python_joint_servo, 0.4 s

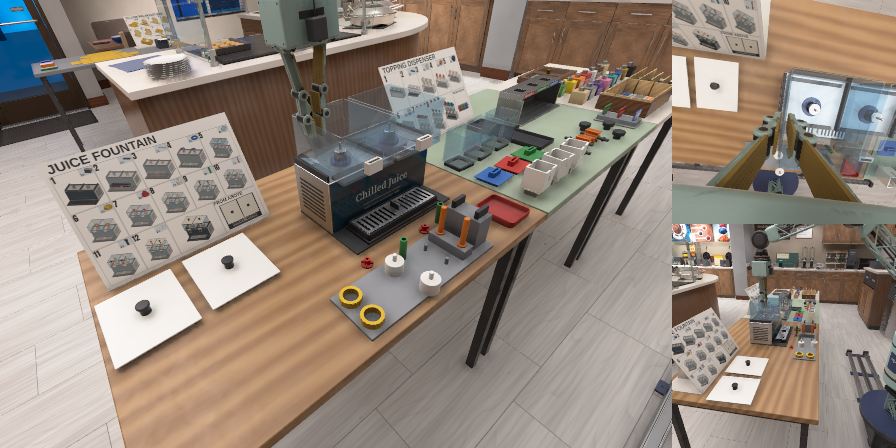R joints 21 43 67 -2 71 5, 894 -337 284, -2 -3 -100, -42 -91 4, 12. Torso joints 23. Base. Camera 518 269 558, 39 -69 -61, -89 -45 -6
arm.servo_j([0.359, 0.742, 1.174, -0.037, 1.233, 0.089])
arm.gripper.move(0.012)
torso.move(0.023)
base.move(0.000, 0.000, 0.000)

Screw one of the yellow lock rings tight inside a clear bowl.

arm.servo_j([0.346, 0.686, 1.197, -0.037, 1.262, 0.042])
arm.gripper.move(0.052)
